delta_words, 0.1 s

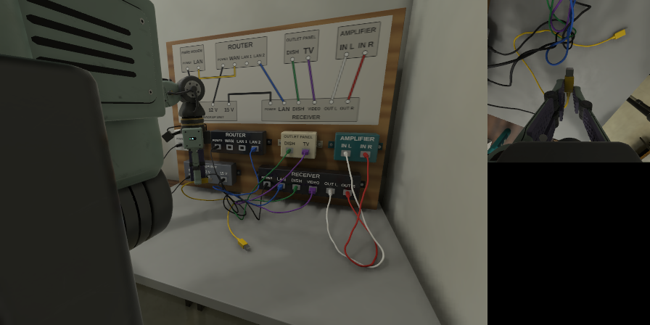R -139 202 619, 2 100 -1, 14 -1 -99, 14. Base. Camera 1130, 0 25 97, 100 2 0

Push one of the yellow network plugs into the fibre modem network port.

R left 37 up 25 away 43 tipaway 1 ccw 20 close 9 B500500500
